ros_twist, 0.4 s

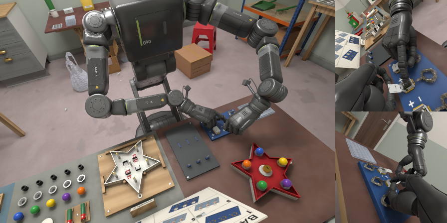R 432 118 786, 28 29 -91, 63 66 41, 0, tips 33 78 94, 29 111 121, 5 40 64, -10 38 59, -22 37 54. L 506 171 807, 0 0 -100, -2 100 0, 0, tips 17 -39 105, 21 -54 107, 7 -45 63, -10 -43 56, -22 -42 51. Base. Camera 817 -205 1420, -65 20 -74, 37 93 -8

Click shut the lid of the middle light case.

right_twist: {linear: {x: 0.000, y: 0.000, z: 0.000}, angular: {x: 0.00, y: 0.00, z: 0.00}}
right_gripper: {position: 0.000}
right_thumb: {thumb_x: 0.000, thumb_y: 0.000, thumb_z: 0.000}
right_index: {index_x: 0.000, index_y: 0.000, index_z: 0.000}
right_middle: {middle_x: 0.000, middle_y: 0.000, middle_z: 0.000}
right_ring: {ring_x: 0.000, ring_y: 0.000, ring_z: 0.000}
right_little: {little_x: 0.000, little_y: 0.000, little_z: 0.000}
left_twist: {linear: {x: -0.035, y: -0.002, z: 0.005}, angular: {x: 0.00, y: 0.00, z: 0.00}}
left_gripper: {position: 0.000}
left_thumb: {thumb_x: 0.001, thumb_y: -0.004, thumb_z: 0.004}
left_index: {index_x: -0.002, index_y: 0.004, index_z: 0.003}
left_middle: {middle_x: 0.000, middle_y: 0.002, middle_z: 0.024}
left_ring: {ring_x: 0.001, ring_y: 0.005, ring_z: 0.020}
left_little: {little_x: 0.002, little_y: 0.006, little_z: 0.016}
cmd_vel: {linear: {x: 0.000, y: 0.000}, angular: {z: 0.000}}
